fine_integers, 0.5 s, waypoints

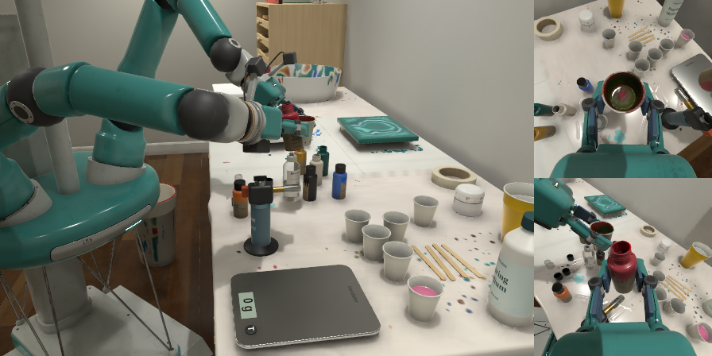R 637 158 242, 1 94 -33, 98 6 21, 34. L 589 277 206, 76 19 -62, 25 -97 0, 47. Camera 1044 -456 473, -55 73 -41, 80 60 -1
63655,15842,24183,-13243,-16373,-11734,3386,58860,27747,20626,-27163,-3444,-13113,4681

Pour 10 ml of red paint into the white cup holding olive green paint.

70731,9156,18624,-16477,-13221,-11659,3198,64075,39888,17542,-24957,-7608,-12187,4492
